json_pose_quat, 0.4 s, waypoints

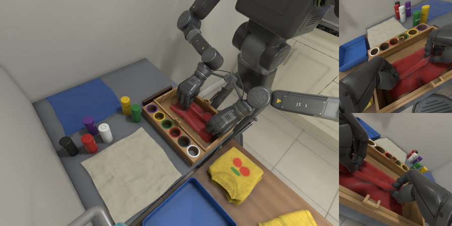R 395 54 32, 15 8 -98, 97 17 17, 0, tips 17 40 124, 23 51 126, 8 50 126, -13 47 122, -27 49 109. L 364 185 34, -10 -33 -94, -99 -10 14, 0, tips 15 -46 122, 18 -57 126, 4 -51 124, -12 -48 122, -26 -51 109. Base. Camera 755 425 608, -37 -50 -78, -86 50 8
{"right": {"position": [0.395, 0.054, 0.032], "rotation": [0.033, 0.638, 0.765, 0.081], "gripper": 0.000, "thumb": [0.017, 0.040, 0.124], "index": [0.023, 0.051, 0.126], "middle": [0.008, 0.050, 0.126], "ring": [-0.013, 0.047, 0.122], "little": [-0.027, 0.049, 0.109]}, "left": {"position": [0.364, 0.185, 0.034], "rotation": [0.159, 0.738, -0.652, 0.075], "gripper": 0.000, "thumb": [0.015, -0.046, 0.122], "index": [0.018, -0.057, 0.126], "middle": [0.004, -0.051, 0.124], "ring": [-0.012, -0.048, 0.122], "little": [-0.026, -0.051, 0.109]}, "base": [0.000, 0.000, 0.000]}

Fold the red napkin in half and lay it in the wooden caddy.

{"right": {"thumb": [0.020, 0.072, 0.107], "index": [0.020, 0.032, 0.116], "middle": [0.005, 0.039, 0.120]}, "left": {"position": [0.364, 0.185, 0.033], "rotation": [0.160, 0.738, -0.651, 0.076], "thumb": [0.019, -0.070, 0.109], "index": [0.020, -0.037, 0.117], "middle": [0.005, -0.045, 0.121], "little": [-0.027, -0.052, 0.109]}}
